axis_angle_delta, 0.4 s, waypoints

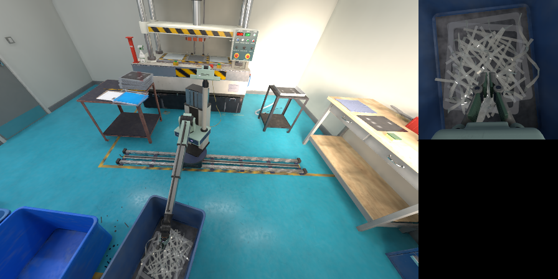R 1037 398 201, 46 8 -88, 16 -99 0, 4. Base. Camera 1084 792 1744, -65 -32 -69, -48 88 5

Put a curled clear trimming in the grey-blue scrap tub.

position: 0.0 0.0 0.0; gripper: 5.3
base: 0.0 0.0 0.0
